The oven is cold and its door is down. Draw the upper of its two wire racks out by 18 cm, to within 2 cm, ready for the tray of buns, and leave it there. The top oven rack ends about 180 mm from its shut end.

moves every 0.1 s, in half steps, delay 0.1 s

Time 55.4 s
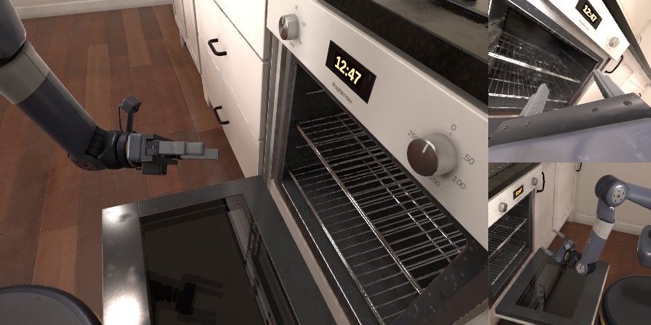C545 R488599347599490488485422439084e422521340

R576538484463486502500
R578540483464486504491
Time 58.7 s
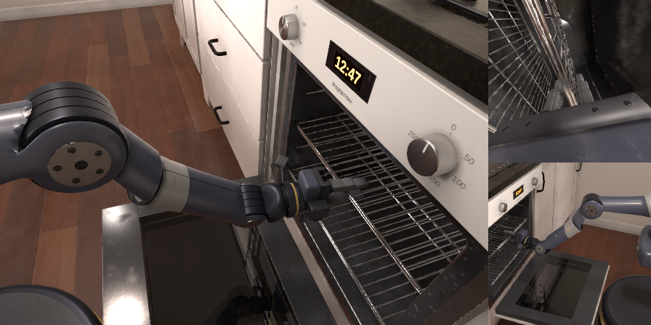C545 R557621348598498518498400500017e452557310

hold
hold
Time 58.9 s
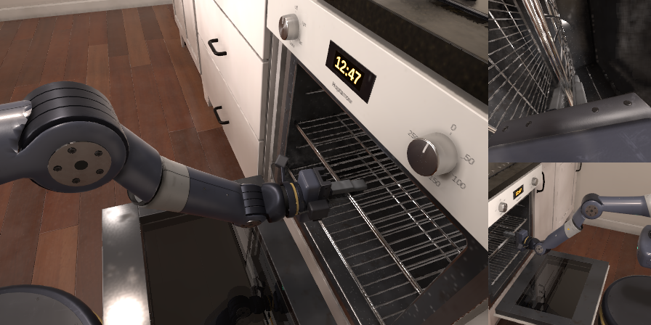C545 R557621348598498518498400499012e452557310

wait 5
R499496498
hold
hold
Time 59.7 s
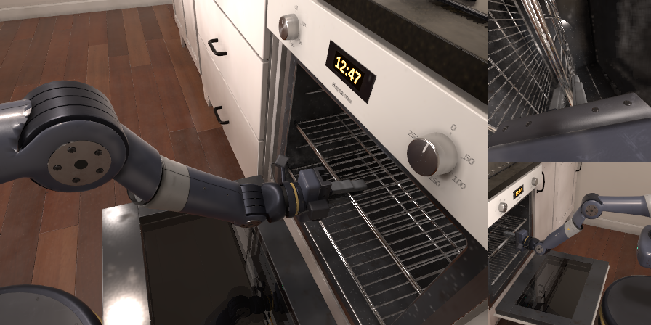C545 R557621348598499518499400499012e452556310

R496496497
R484496494
R471496489
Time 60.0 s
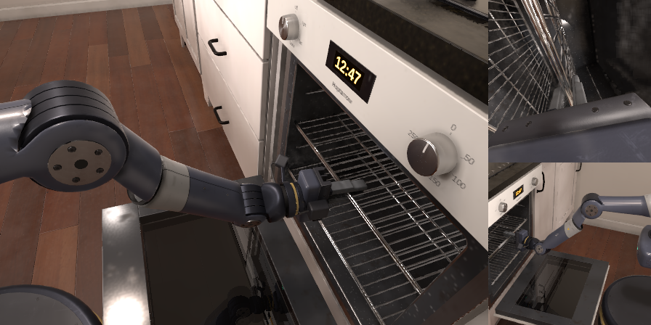C545 R557621348598499518499400499012e452555310

R455498484
R444498480
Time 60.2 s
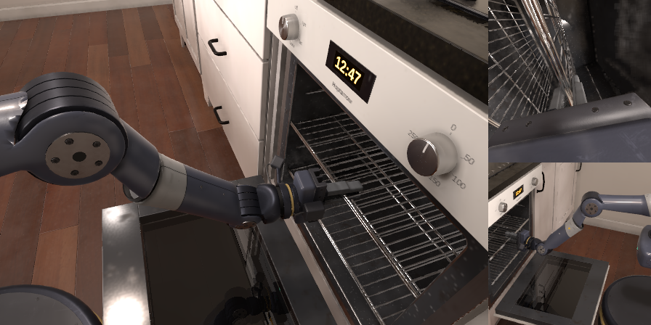C545 R553621346598498518499400499012e453551311

R433498476
R428498474
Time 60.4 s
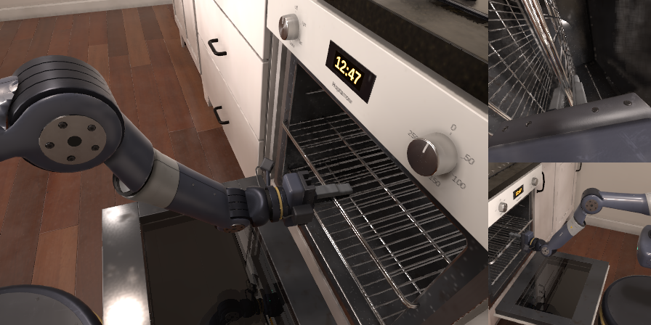C545 R546621344598498518499400499012e452547312

R424500474
R424500474
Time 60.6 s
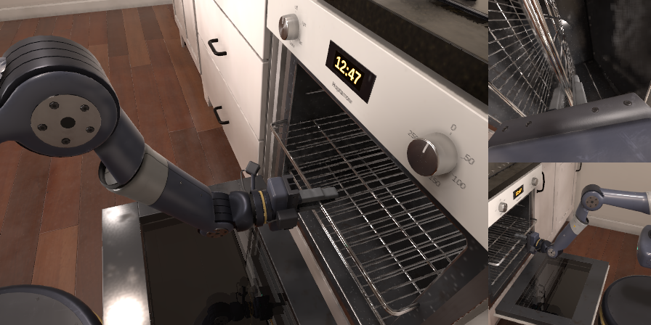C545 R538621341598498518499400499012e452543313

R424500474500502500500
R426502475
